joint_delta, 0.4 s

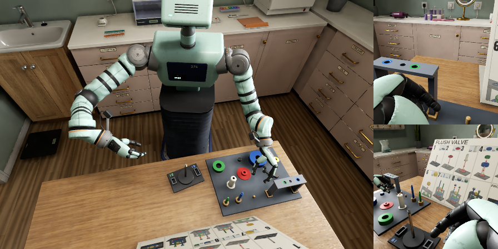R joints 65 56 -25 88 137 -86 39, 559 -141 167, -45 59 -67, 80 61 0, 18, tips 13 18 104, 13 60 105, 5 37 63. L joints 30 27 9 121 42 -101 110, 588 309 67, 57 -42 -71, -59 -81 0, 23, tips 13 -15 105, 13 -64 106, 5 -37 62. Torso joints 149. Base. Camera 939 42 772, -64 -3 -77, -6 100 1

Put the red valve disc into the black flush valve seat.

R500500500501500500501501t500500500i500500500m500500499 L439458454565430503522501t500500500i500500500m500500500 B500500500
